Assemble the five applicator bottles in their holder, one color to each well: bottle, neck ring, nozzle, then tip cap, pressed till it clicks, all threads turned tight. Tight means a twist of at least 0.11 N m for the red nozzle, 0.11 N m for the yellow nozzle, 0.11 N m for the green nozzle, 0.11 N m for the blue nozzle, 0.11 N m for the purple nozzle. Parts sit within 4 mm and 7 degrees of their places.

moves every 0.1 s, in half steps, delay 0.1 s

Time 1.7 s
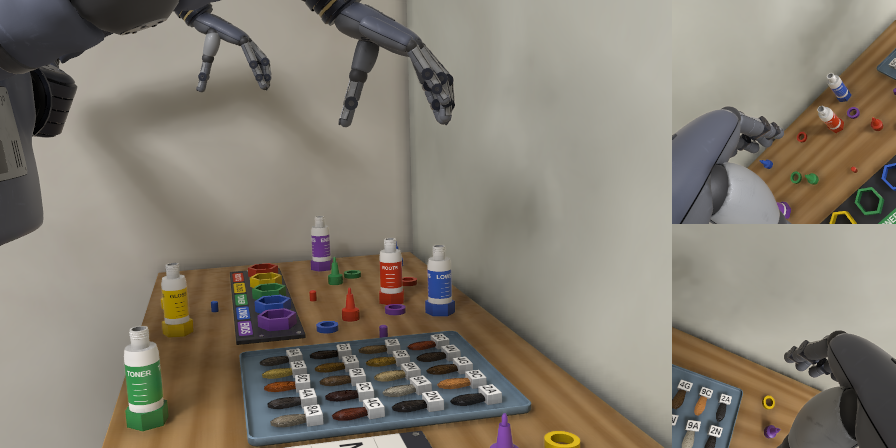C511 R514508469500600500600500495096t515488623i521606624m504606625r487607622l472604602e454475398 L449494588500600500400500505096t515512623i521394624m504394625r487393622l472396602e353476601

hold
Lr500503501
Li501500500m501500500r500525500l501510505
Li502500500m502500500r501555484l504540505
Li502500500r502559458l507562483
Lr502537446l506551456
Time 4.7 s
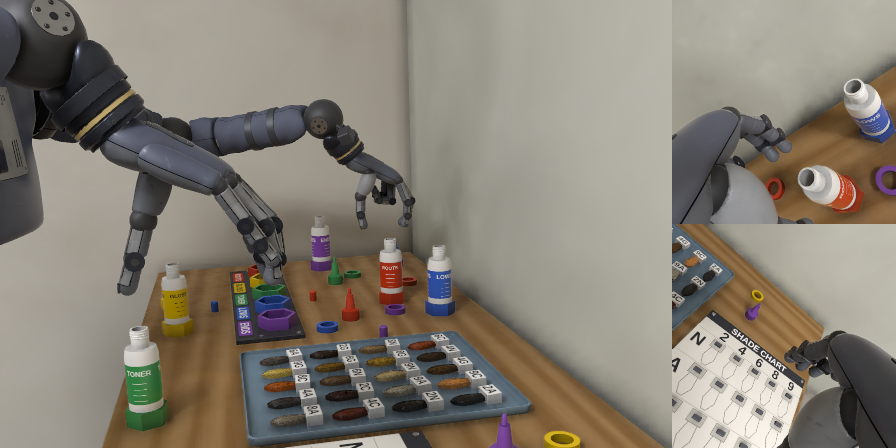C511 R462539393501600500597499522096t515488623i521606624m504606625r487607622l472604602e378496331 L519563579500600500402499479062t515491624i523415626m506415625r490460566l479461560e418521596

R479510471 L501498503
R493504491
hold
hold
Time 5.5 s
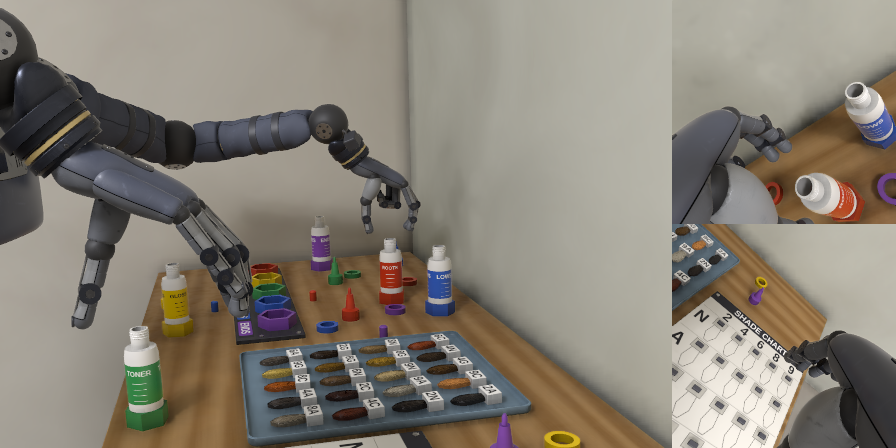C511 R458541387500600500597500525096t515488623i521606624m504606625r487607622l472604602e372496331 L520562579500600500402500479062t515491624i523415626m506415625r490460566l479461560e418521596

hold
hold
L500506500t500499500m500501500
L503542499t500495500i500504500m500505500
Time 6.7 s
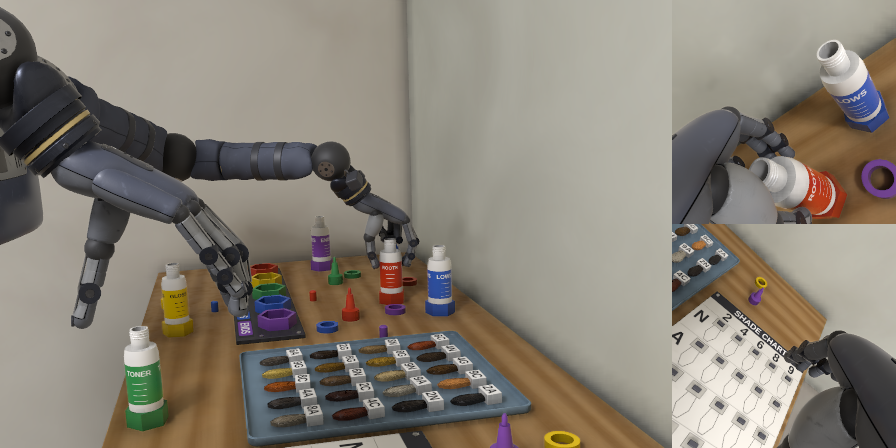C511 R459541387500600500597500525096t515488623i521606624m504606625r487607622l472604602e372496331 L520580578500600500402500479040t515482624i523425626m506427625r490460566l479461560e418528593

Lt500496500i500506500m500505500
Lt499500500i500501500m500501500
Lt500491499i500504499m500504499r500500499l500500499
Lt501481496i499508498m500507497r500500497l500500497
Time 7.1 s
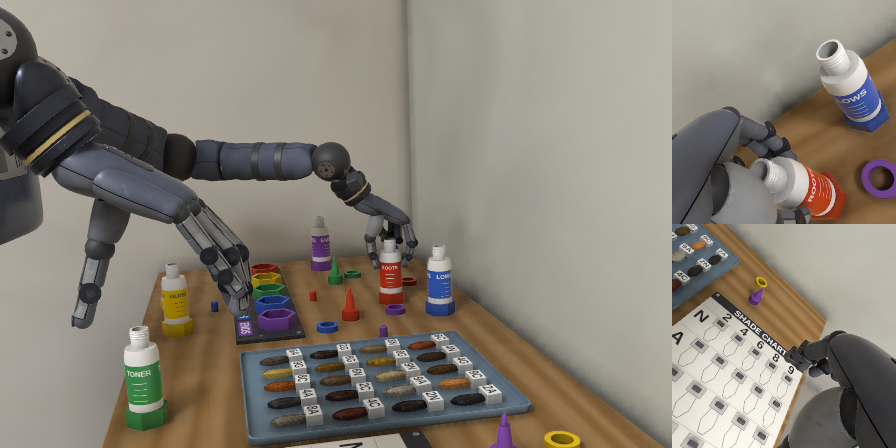C511 R459541387500600500597500525096t515488623i521606624m504606625r487607622l472604602e372496331 L520580578500600500402500479037t515482625i524429626m506430626r490460566l479461560e418528593

Lt502475494i499511497m500511496l501500497
L500500500t502477494r500500497
L500502500t502476494i499513497m500513496r500500497l501499497
Lr500500497
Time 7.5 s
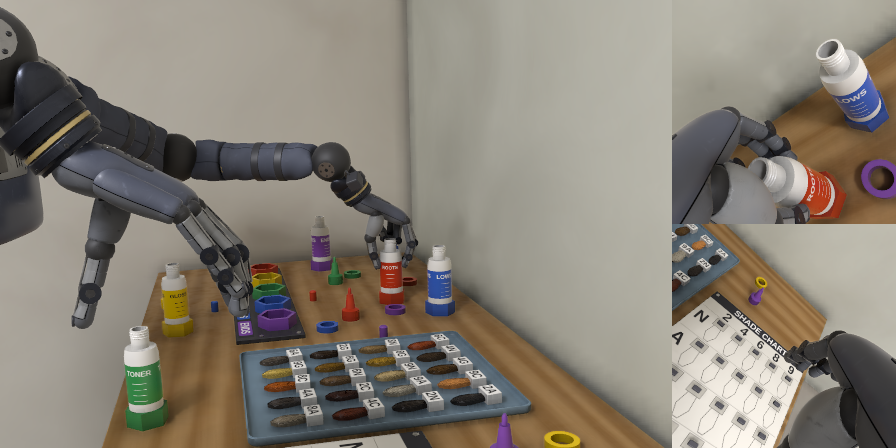C511 R459541387500600500597500525096t515488623i521606624m504606625r487607622l472604602e372496331 L520580578500600500402500479034t515479624i524430625m506430625r490460562l479460556e418528593

Lr500500497l500500498
Li498512497r500500497l500500498
hold
L497484503500494500500r500499497l500499498
L491452507500484500500
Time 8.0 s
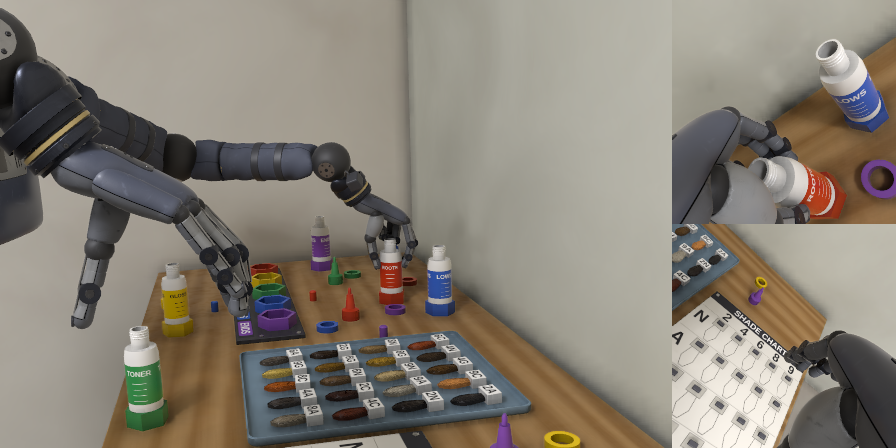C511 R459541387500600500597500525096t515488623i521606624m504606625r487607622l472604602e372496331 L520580578500600500402500479034t515479625i524430625m507430625r490460559l479460553e418527594

L480428518500478500500
L465426529500476500500t503475493r499499499l500499499
L447440544500474500500
L431456557500474500500
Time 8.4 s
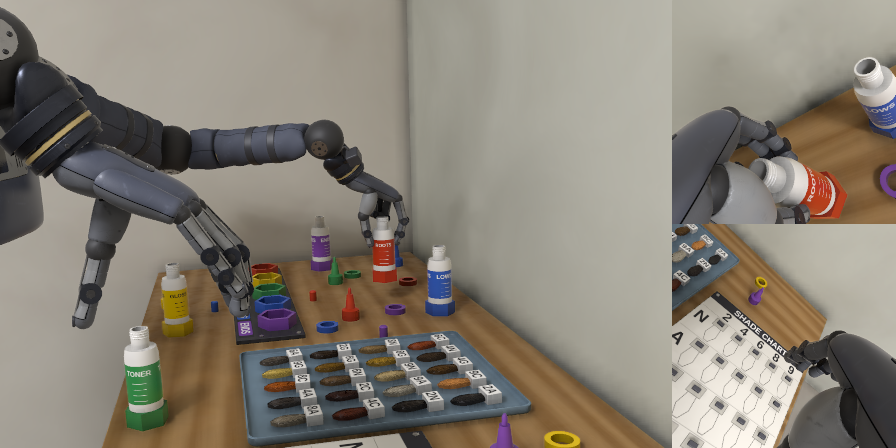C511 R459541387500600500597500525096t515488623i521606624m504606625r487607622l472604602e372496331 L515566583501600500407501463034t516479625i524430625m507430625r490459557l478459552e412521599

L421470566499474502500r500498499l500500499
L418482569499474502500
L416492568500476500500
L416500568500476500500
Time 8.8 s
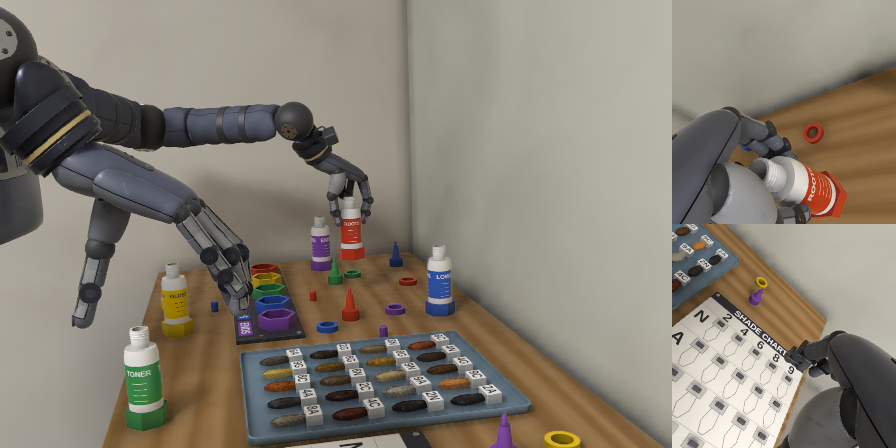C511 R459541388500600500597500525096t515488623i521606624m504606625r487607622l472604602e372496331 L497561597500600500416500445033t516479625i524430625m507430625r490457556l478458551e396506607

L415506570499474502500
L415510570499474502500
L416514568499476502500e452416496
L418518569500476500500e458432492
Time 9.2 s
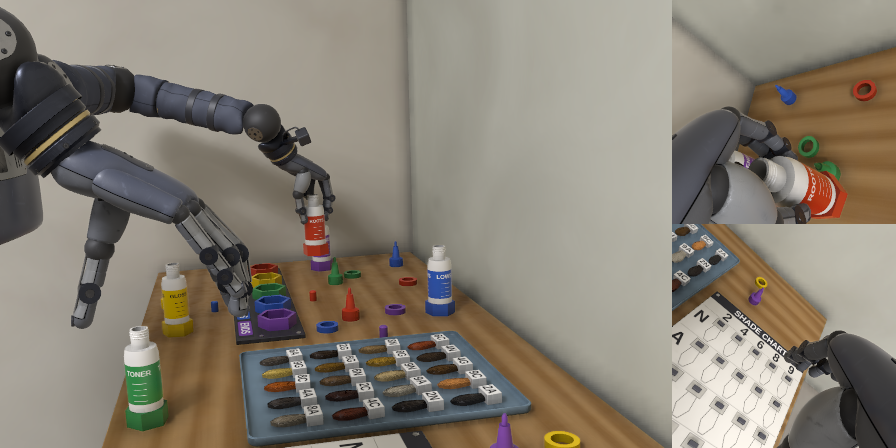C511 R459541387500600500597500525096t515488623i521606624m504606625r487607622l472604602e372496331 L479562612500600500428500431033t516479625i524430625m507430625r490457556l478458551e384486608

L418520569500474500500
L418522569500474500500
L424524563499474502500
L433522556501474503500
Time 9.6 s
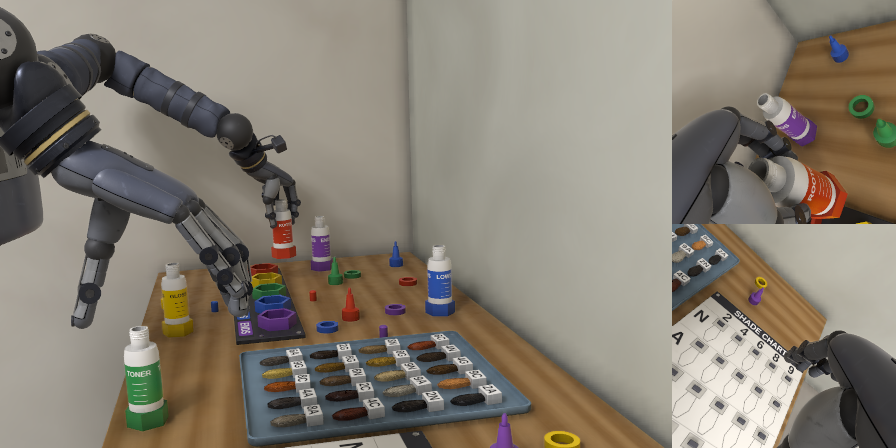C511 R459541387500600500597500525096t515488623i521606624m504606625r487607622l472604602e372496331 L461567627501600500442500418033t516479625i524430625m507430625r490457556l478458551e377475606

L453516539502480501500
L478508517
hold
hold
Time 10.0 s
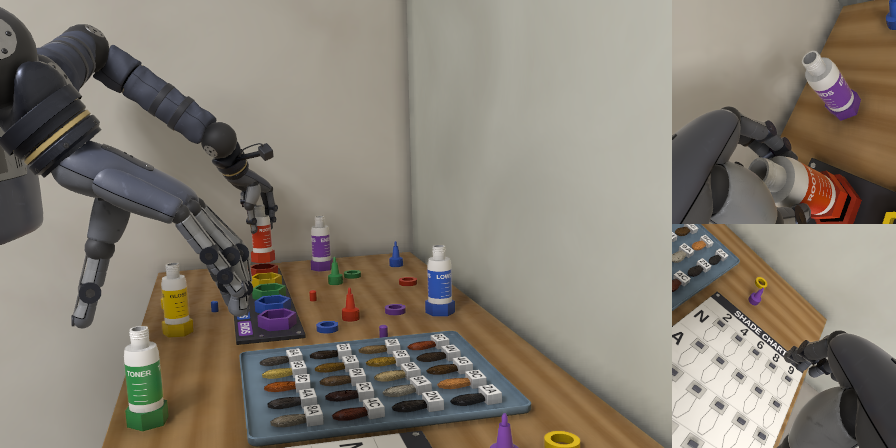C511 R459541388500600500597500525096t515488623i521606624m504606625r487607622l472604602e372496331 L453570634500600500452500412033t516479625i524430625m507430625r490457556l478458551e376474605

hold
hold
L500502500
L500506500500502500500
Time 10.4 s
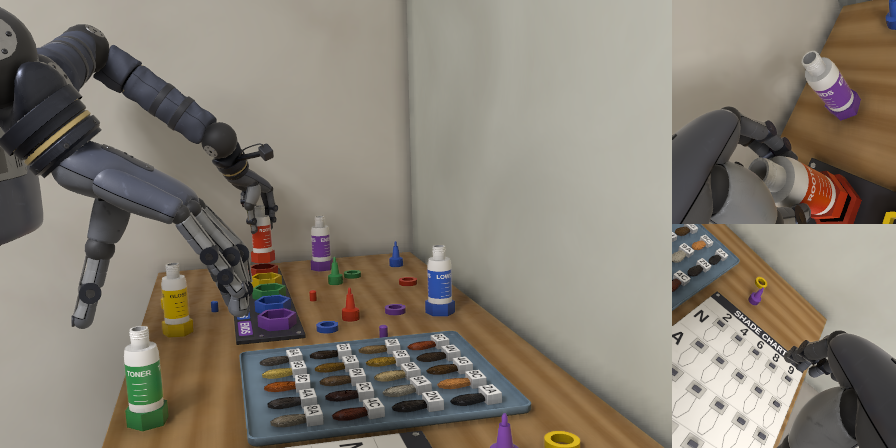C511 R459541387500600500597500525096t515488623i521606624m504606625r487607622l472604602e372496331 L453570634500600500452500412033t516479625i524430625m507430625r490457556l478458551e376474605

L498510499
L498512499500504500500
L498512499
L499512502
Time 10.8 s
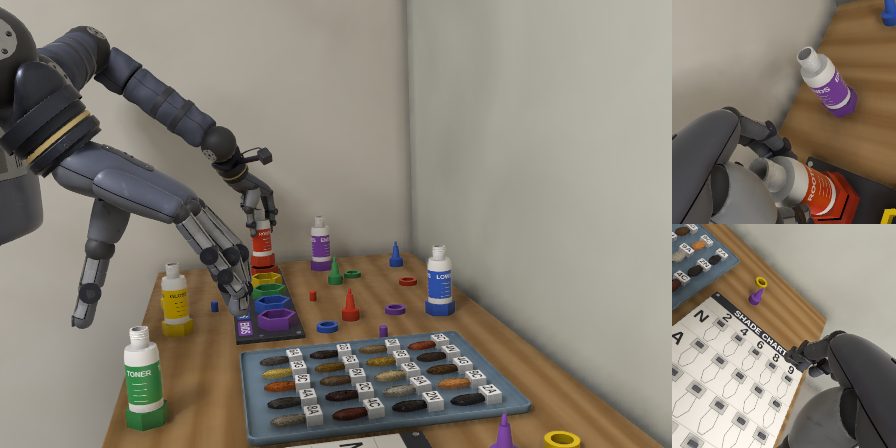C511 R459541387500600500597500525096t515488623i521606624m504606625r487607622l472604602e372496331 L453572634500600500450500414033t516479625i524430625m507430625r490457556l478458551e377475606

L499510502
L500510500
L500510500
L500512500
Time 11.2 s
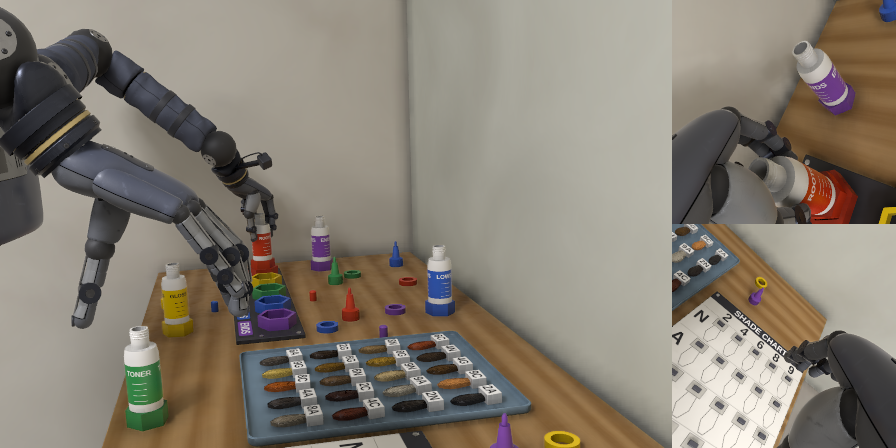C511 R459541387500600500597500525096t515488623i521606624m504606625r487607622l472604602e372496331 L453575634500600500450500413033t516479625i524430625m507430625r490457556l478458551e377476606

L500512500
L500512500
L500510500
L500510500
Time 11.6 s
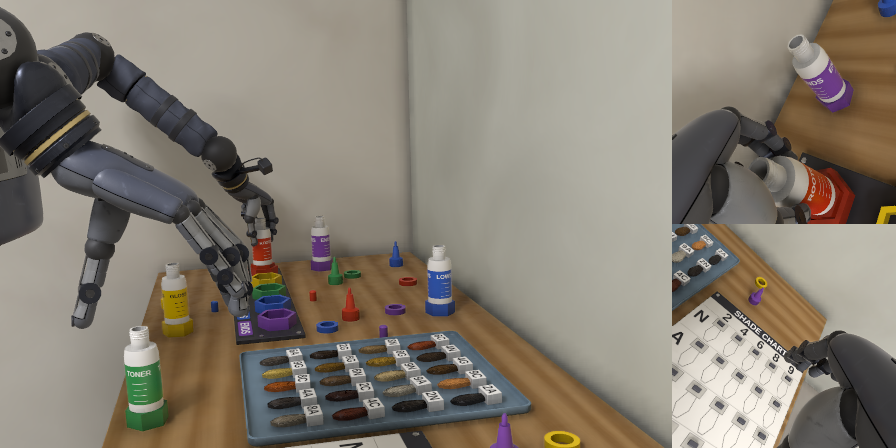C511 R459541387500600500597500525096t515488623i521606624m504606625r487607622l472604602e372496331 L453577634500600500450500413033t516479625i524430625m507430625r490457556l478458551e378478607

L500506500
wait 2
L500502500t501486498i499507499m499507498
Lt500499500i500501500m500501500
Lt500501500i500499500m500499500
Lt500502500i500497500m500497500
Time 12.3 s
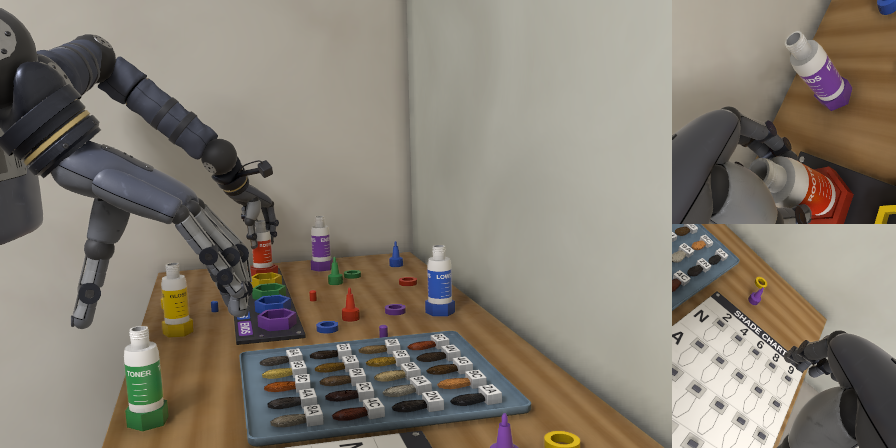C511 R459541387500600500597500525096t515488623i521606624m504606625r487607622l472604602e372496331 L453578634500600500450500413037t516481625i524429626m506429626r490457556l478458551e378478607

L500498500t500503500i500496500m500496500
L500486500t500506500i500493500m500492500r500501502l500501501
L500464500t500511500i500487500m500487500r500502504l500501504
L502446501t499508500r500503505l500501503
L511436504r500501506l501501505
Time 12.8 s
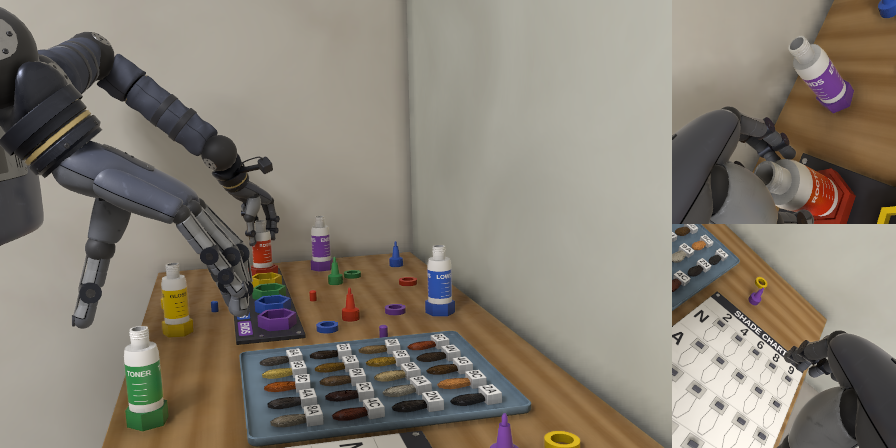C511 R459541388500600500597500525096t515488623i521606624m504606625r487607622l472604602e372496331 L453573634500600500450500413056t516489625i524418626m506418626r490459559l478459553e376475606

L524436511500502500500i499499500
L538448519r500499504l500500503
L549462528r500500502l500500502
L566478534r500500502
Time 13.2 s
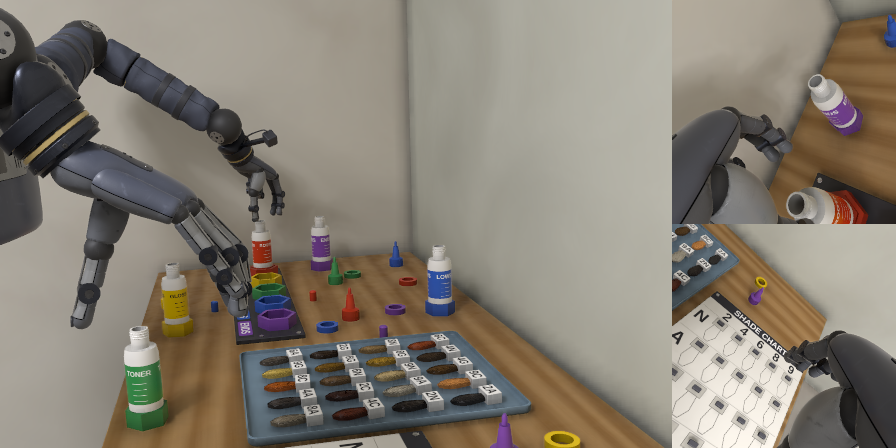C511 R458541387500600500597500525096t515488623i521606624m504606625r487607622l472604602e372496331 L459561637500600500449500414062t515492625i524415626m506415626r490459564l478460557e377474605

L579490539500502500500
L584504543r500501501l501500501
L582514543
L572520536
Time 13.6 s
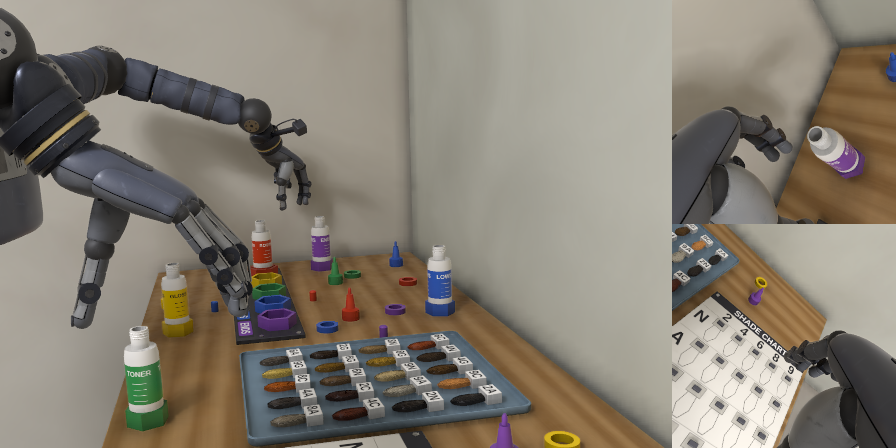C511 R459541387500600500597500525096t515488623i521606624m504606625r487607622l472604602e372496331 L476559646500600500448500414062t515492625i524415626m506415626r490460566l479460559e388493608

L558520529501502498500l500501501
L532512517503502499500
L510502506
hold
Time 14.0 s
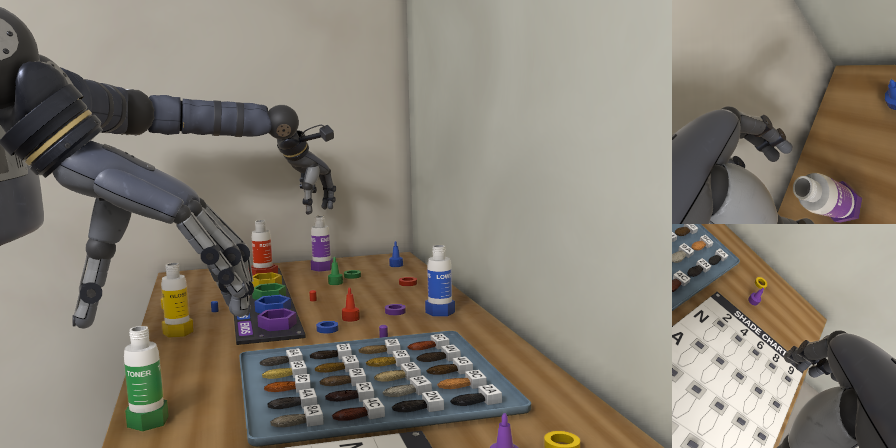C511 R459541388500600500597500525096t515488623i521606624m504606625r487607622l472604602e372496331 L486563651500600500447499415062t515492625i524415626m506415626r490460566l479461560e395506607

hold
L500544500t500498500i500502500m500504500
L500582500t500497500i500503500m500505500
L501582498i500504500m500505500
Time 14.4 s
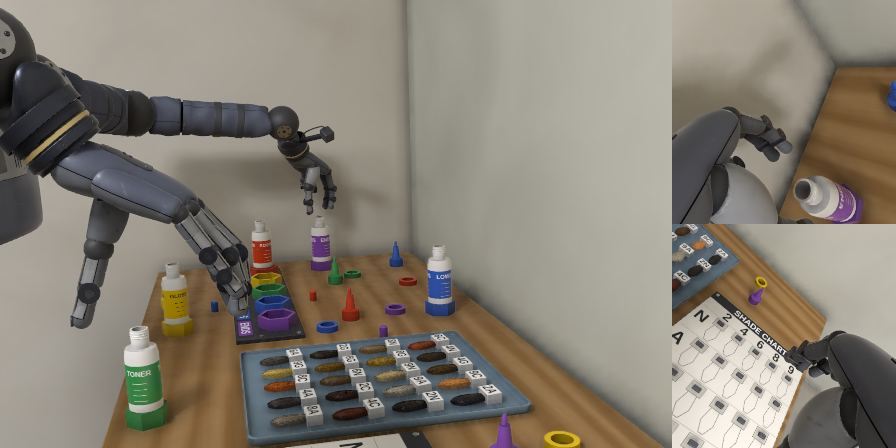C511 R458541387500600500597500525096t515488623i521606624m504606625r487607622l472604602e372496331 L486569650500600500447500415060t515491625i523416626m506416626r490460566l479461560e396509607

L500554500t500497500i500504500m500506500
L498532499t500497500i500504500m500506500
L498516499t500496500i500505500m500506500
L500506500i500505500m500506500
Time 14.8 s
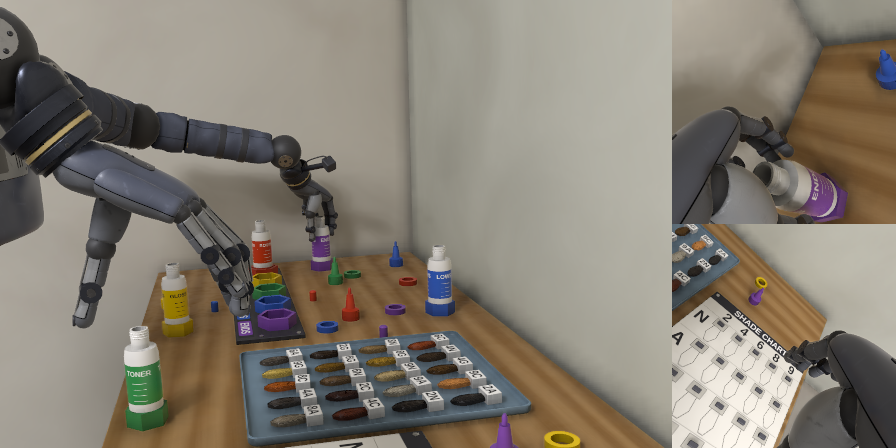C511 R459541387500600500597500525096t515488623i521606624m504606625r487607622l472604602e372496331 L486579651500600500448500415050t515488625i523421626m506424626r490460566l479461560e397512606

Lt500496500i500506500m500506500
Lt500495500i500506500m500506500
Li500507500m500506500
Lt500495499i500507499m500506499
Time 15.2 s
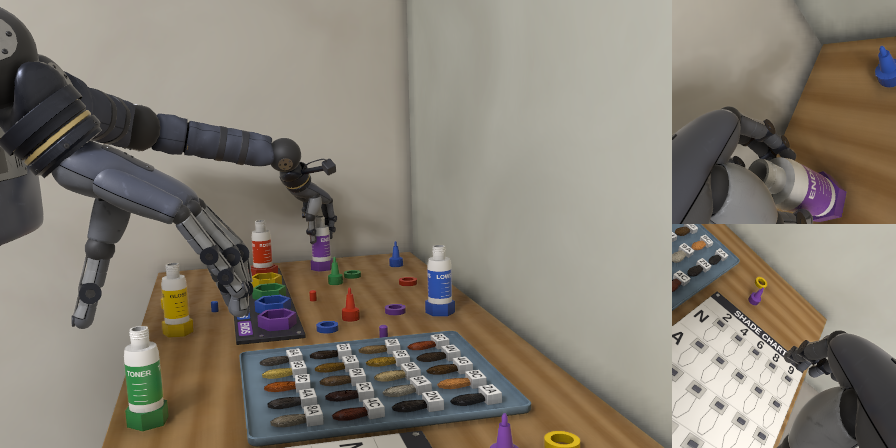C511 R459541387500600500597500525096t515488623i521606624m504606625r487607622l472604602e372496331 L486580651500600500448500415039t515483625i523428626m506431626r490460566l479461560e397513606

Lt500500499i500507499m500501499
Lt500494499i500503499m500504498
Lt501483498i499506499m500507498r500499498l500499498
Lt502475495i499508498m500510497r500500497l501500497
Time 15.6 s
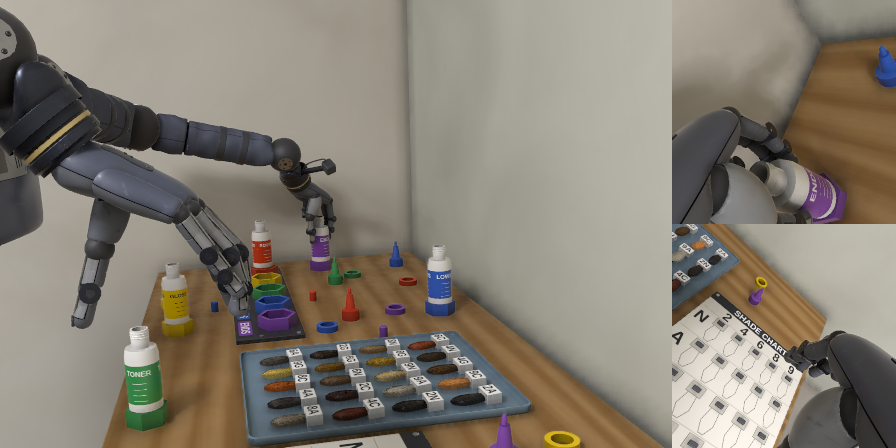C511 R459541387500600500597500525096t515488623i521606624m504606625r487607622l472604602e372496331 L486580651500600500448500415036t515484624i524433625m506433625r490460566l479461560e397513606

Lt501481496i499508498m499508497r500500497l501499497
Lm499509497r500500497l501499497
Li499510497r500500497
Lt501482497r500500497l500500498
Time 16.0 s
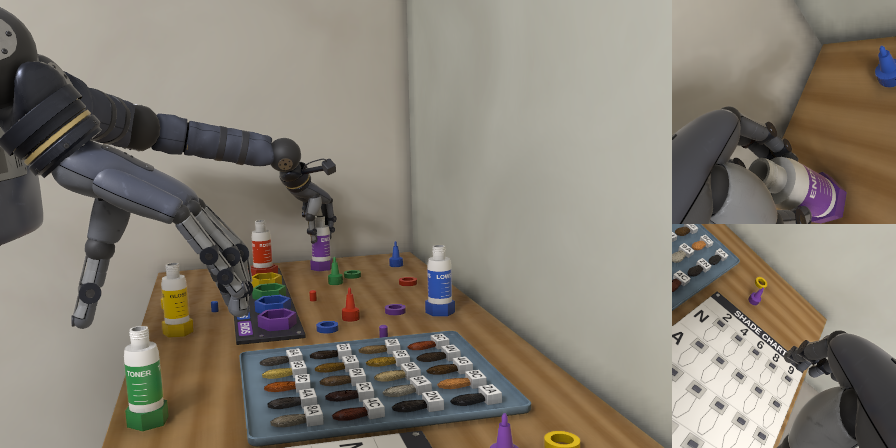C511 R459541387500600500597500525096t515488623i521606624m504606625r487607622l472604602e372496331 L486580651500600500448500415034t516481624i524432626m506433626r490460562l479460556e397513606

L500494500t501481496r500500497l500500498
L500464500500502500500t501480496m500509497l500500498
L500434496t501479496r500499497l500499498
L495436479500504500500t501478495i498510497m500510496l500499498
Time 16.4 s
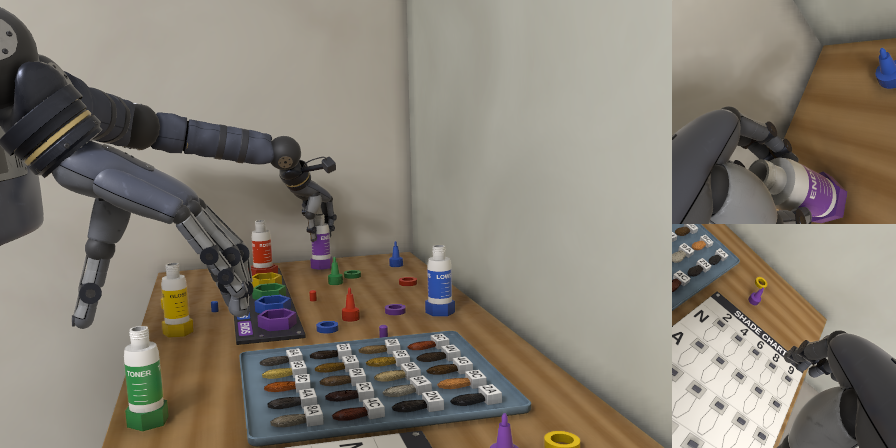C511 R459541388500600500597500525096t515488623i521606624m504606625r487607622l472604602e372496331 L486575651500600501447501415034t515482624i524433625m506433625r490460559l479460553e396509607

L492456454
L486474426499504502500t501477495i498511497r499499499l500499499
L484484404
L482490392498504499500t502475494i499512497m500511496r500499499
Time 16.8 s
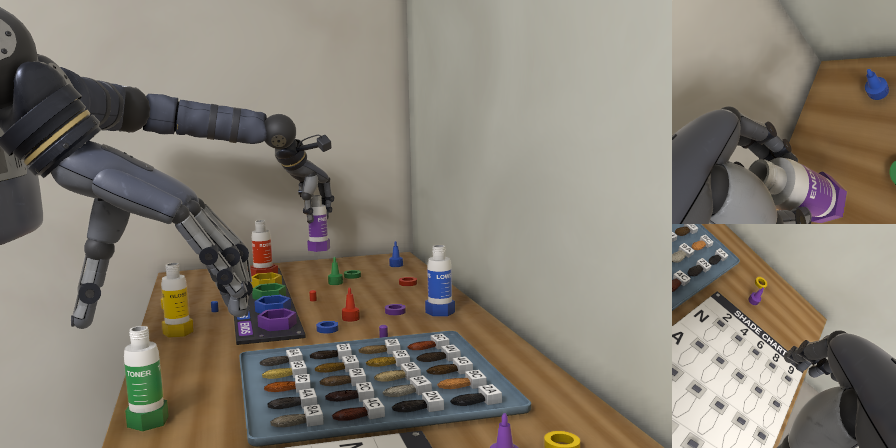C511 R459541387500600500597500525096t515488623i521606624m504606625r487607622l472604602e372496331 L484566639500600501445500417034t515482624i523432625m506433625r490459557l478458551e391499608

L481490390498504499500r500498499
L480492391499504502500
L482496392499504502500
L482498392498504499500
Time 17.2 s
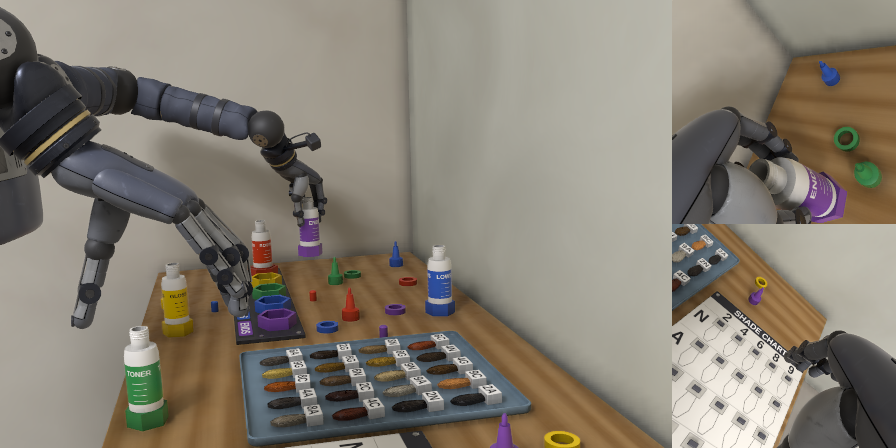C511 R459541387500600500597500525096t515488623i521606624m504606625r487607622l472604602e372496331 L480564615500600501442501418033t516482624i524433625m507433625r490457556l478458551e388494608

L482500390498504499500
L482500390
L482500390499504502500
L482502392499504502500
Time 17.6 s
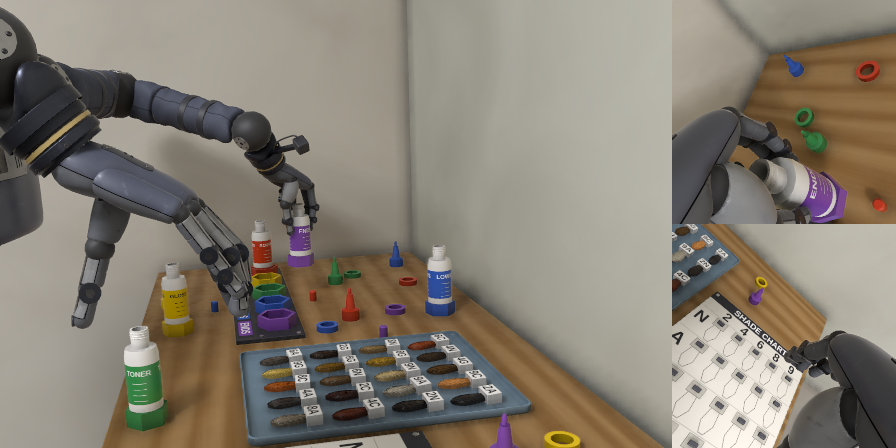C511 R459541387500600500597500525096t515488623i521606624m504606625r487607622l472604602e372496331 L476564592500600501440501420033t516481624i524433625m507433625r490457556l478458551e391500608

L482504392500504500500e533560491
L482506392500504500500e543572482
L484506391499504502500
L484510393497504501500
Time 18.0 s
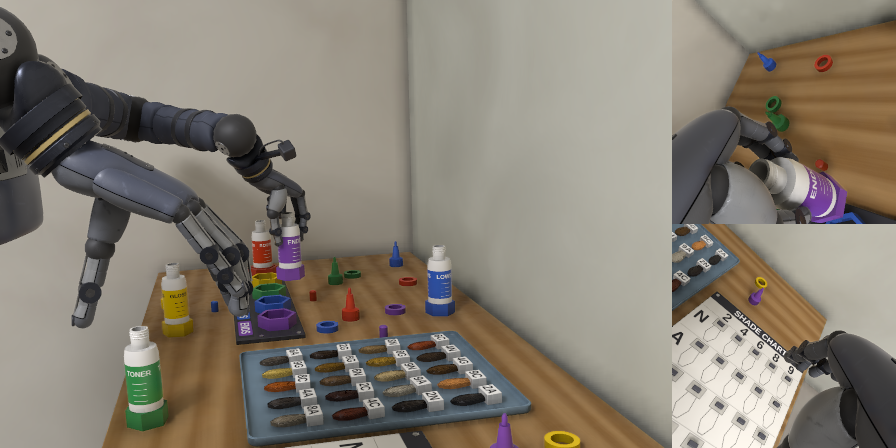C511 R459541387500600500597500525096t515488623i521606624m504606625r487607622l472604602e372496331 L472565568500600501438501421033t516481624i524433625m507433625r490457556l478458551e400516604

L484512397500504500500
L484520414500504500500
L488522437500504500500
L493516467
